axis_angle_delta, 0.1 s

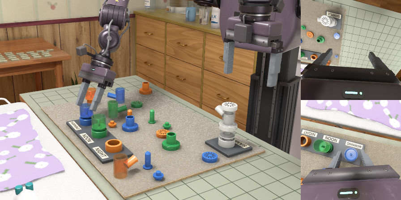R 643 -261 940, 50 1 -87, 3 -100 0, 54. L 580 237 1125, 0 0 -100, 18 98 0, 110. Base. Camera 1348 631 1371, -70 -62 -35, -67 74 1

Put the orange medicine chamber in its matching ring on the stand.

right position: -0.7 -0.7 2.1; rotation: 0.05 1.00 0.03 0.6
left position: 0.0 0.0 0.0; rotation: -0.99 -0.10 0.02 0.1
base: 0.0 0.0 0.0
